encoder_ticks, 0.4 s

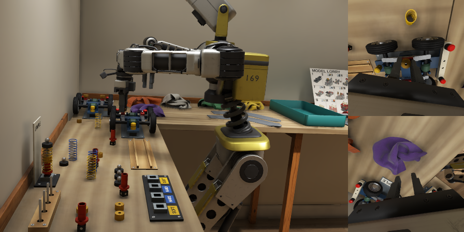R joints 119 103 -107 114 -91 103 -43, 291 -480 151, 0 0 -100, -81 59 0, 29. L joints 87 -16 -91 67 -93 89 -110, 388 -160 93, 0 0 -100, -23 -97 0, 24. Torso joints 372. Base. Camera 290 1311 384, -8 -98 -21, -100 6 7
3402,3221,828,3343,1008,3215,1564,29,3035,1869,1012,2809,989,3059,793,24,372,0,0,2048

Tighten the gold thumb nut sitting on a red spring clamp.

3402,3221,828,3343,1007,3214,1564,29,3044,1869,1004,2810,1001,3051,182,0,372,0,0,2048
